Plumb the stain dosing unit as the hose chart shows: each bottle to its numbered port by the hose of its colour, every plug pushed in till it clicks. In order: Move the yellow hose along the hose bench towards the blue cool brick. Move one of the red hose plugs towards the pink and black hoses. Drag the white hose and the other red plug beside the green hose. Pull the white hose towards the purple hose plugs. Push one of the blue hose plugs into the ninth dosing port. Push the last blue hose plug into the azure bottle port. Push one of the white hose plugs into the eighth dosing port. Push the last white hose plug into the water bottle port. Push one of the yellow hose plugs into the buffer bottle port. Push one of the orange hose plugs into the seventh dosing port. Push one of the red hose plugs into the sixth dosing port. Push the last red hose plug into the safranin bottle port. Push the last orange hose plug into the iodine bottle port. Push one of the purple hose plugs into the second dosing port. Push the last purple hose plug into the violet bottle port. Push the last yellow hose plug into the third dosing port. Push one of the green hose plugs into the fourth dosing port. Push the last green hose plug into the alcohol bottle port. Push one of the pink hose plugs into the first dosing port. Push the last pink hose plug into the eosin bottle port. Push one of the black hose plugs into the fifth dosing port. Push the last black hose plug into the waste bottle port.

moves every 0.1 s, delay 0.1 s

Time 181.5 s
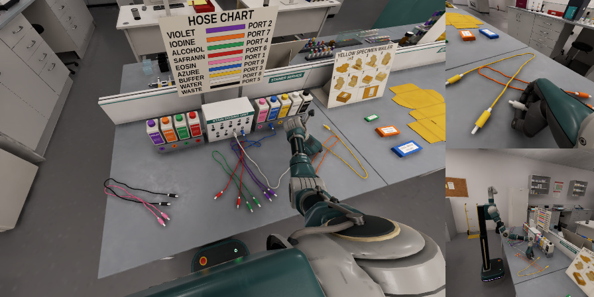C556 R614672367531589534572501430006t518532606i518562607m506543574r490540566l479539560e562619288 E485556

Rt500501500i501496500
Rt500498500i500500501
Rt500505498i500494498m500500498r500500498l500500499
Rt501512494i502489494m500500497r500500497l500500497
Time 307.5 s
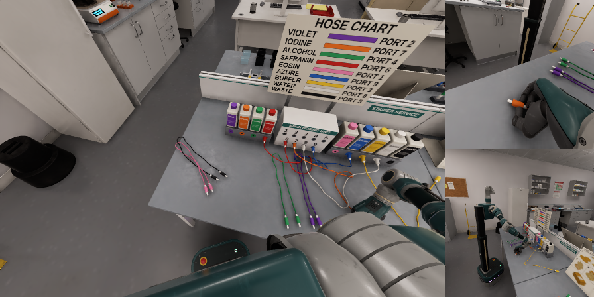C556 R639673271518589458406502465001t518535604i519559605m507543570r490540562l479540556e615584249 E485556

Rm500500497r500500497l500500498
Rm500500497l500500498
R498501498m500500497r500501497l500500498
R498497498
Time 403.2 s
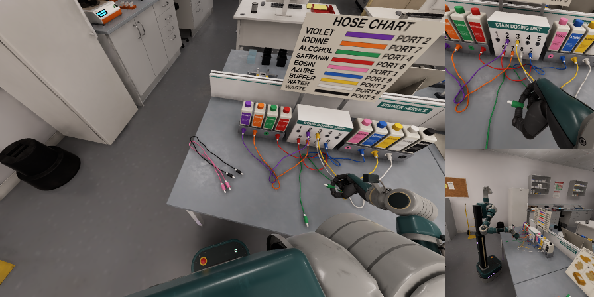C556 R604649304451587509550520584002t518534606i518558607m507545563r490543556l478542551e588602200 E485556

R502497507498531502500t501511495i502490495
R502498508498531502500t501512494i502489493
R503497511499531502500t501510495i501490494
R504497517499531502500t502512494i502489494
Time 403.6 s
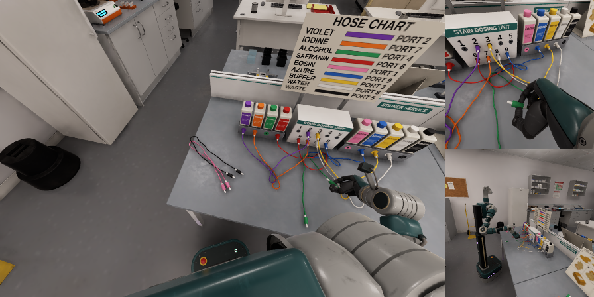C556 R605648307456586527580524555001t518535606i518558607m507545563r490543556l478542551e580610201 E485556

R506497524499530503500t502514493i502488493
R508497535499530503500t502515492i503486492
R511497545499530502500i501486491
R513496555500527502500t504517491i498485491
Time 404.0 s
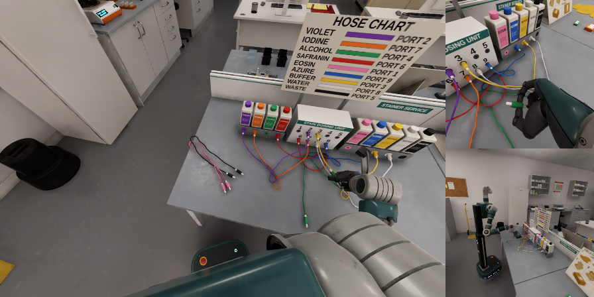C556 R609647317468585543595528516001t517535606i524557607m507545563r490543556l478542551e575621215 E485556

R515496560500523502500
R514498559500519501500e507502571
R513502553500515500500e506497562
R509509540500509500500e502496544
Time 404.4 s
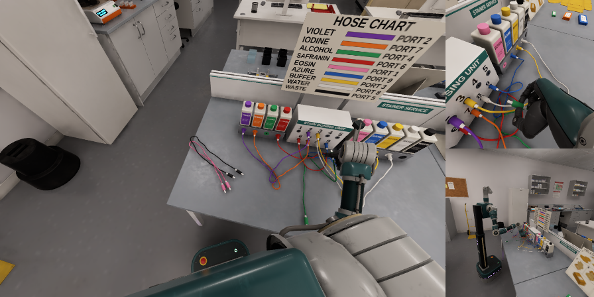C556 R616646340481584551594531484001t518535606i518557607m507545563r490543556l478542551e576626244 E485556

R506514527500504500500e500497527
R502510512
R500504503
Rt502515492i503486492
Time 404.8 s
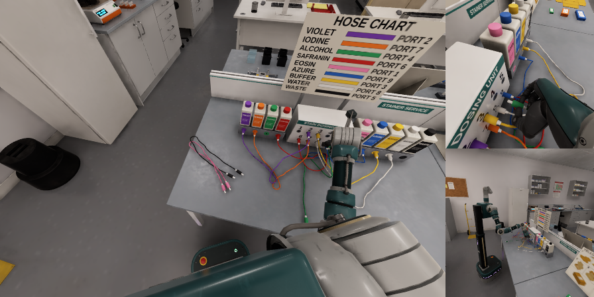C556 R619651352486584552592531476001t518535606i518557607m507545563r490543556l478542551e576625256 E485556

Rt502510495i502490495r500501499l500500499
Rt501507497i501493497
hold
hold
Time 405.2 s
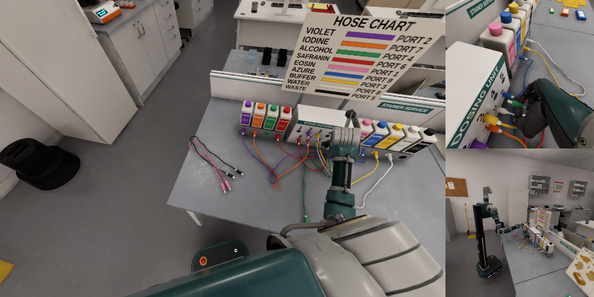C556 R619651353486584552592531476001t519535606i518558608m507545563r490543555l478542550e576625256 E485556

R501499505501500500500i502492496
R503498512502499500500
R503498514
R502498512501499499500
